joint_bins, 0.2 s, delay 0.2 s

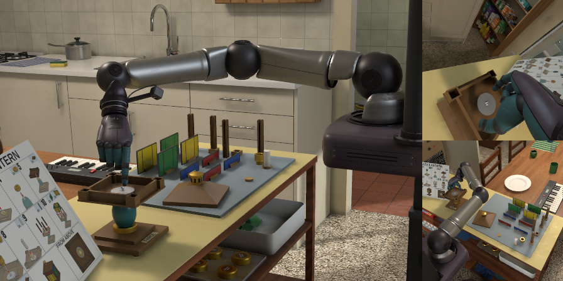R joints 0 86 85 54 -47 77 -75, 541 368 1018, -1 0 -100, -56 83 1, 44, tips 15 6 124, 15 86 125, 6 44 68, -10 41 59, -22 41 53. Torso joints 794. Base. Camera -280 1506 1460, 45 -86 -26, -89 -46 -3

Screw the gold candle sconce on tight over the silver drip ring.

156 123 128 153 131 122 132 112 128 128 128 128 128 128 128 128 128 128 128 128 128 128 129 128 128 128 128
